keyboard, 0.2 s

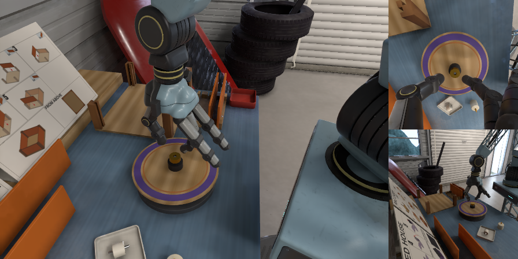R -52 422 464, -1 100 0, 90 0 -43, 40, tips 0 -33 176, 30 125 157, 0 30 178, -30 125 157. Camera 1383, 0 64 77, 100 0 0

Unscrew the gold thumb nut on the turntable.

> d2 f6 s2 x1
